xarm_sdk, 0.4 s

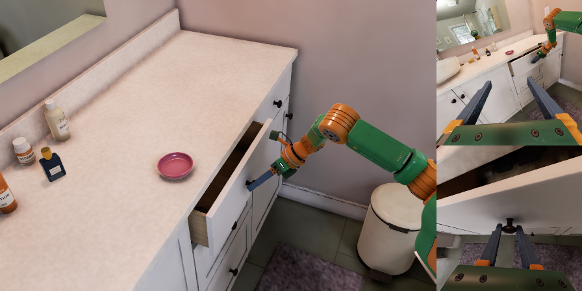R 355 -501 60, 70 -15 -70, -58 -69 -43, 31. L 333 86 296, 40 -89 -21, -91 -36 -18, 80. Camera 623 288 918, -16 -75 -64, -97 24 -4
right.set_servo_cartesian([355.4, -501.3, 59.9, -148.6, -34.5, -59.2])
right.set_gripper_position(332)
left.set_servo_cartesian([332.9, 85.6, 296.1, -138.7, -73.8, -108.6])
left.set_gripper_position(850)

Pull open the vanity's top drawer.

right.set_servo_cartesian([330.3, -481.6, 60.1, -148.6, -34.4, -59.1])
right.set_gripper_position(2)
left.set_servo_cartesian([333.1, 85.5, 296.1, -138.4, -73.8, -108.9])
